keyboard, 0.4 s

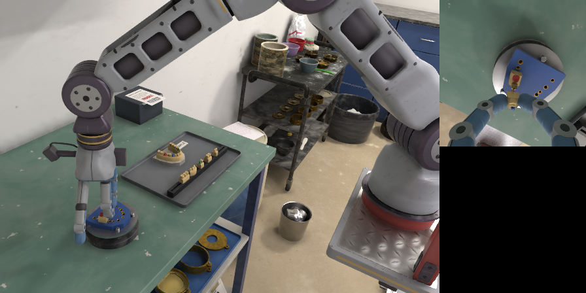R -193 499 557, -1 100 0, -10 0 100, 126, tips 18 -98 131, 18 103 128, -18 12 147, -18 -13 147. Camera 588, 5 52 85, 100 -9 0

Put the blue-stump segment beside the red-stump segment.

> f4 w1
